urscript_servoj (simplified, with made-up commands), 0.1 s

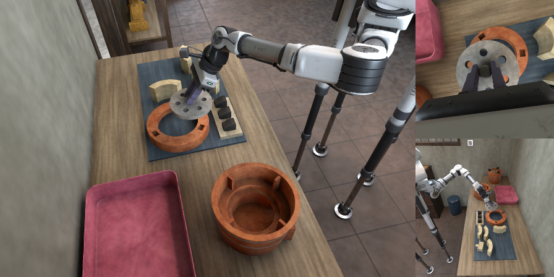R joints -20 108 94 112 106 64 -69, 713 -335 183, 47 -29 -83, -51 -86 1, 25. Torso joints 594. Base. Camera 1158 250 834, -43 -49 -76, -71 70 -5
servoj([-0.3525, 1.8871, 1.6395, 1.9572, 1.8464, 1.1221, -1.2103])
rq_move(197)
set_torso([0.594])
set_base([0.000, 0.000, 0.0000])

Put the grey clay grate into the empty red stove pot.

servoj([-0.4965, 1.8952, 1.6151, 2.0062, 1.8282, 1.1078, -1.1705])
rq_move(255)
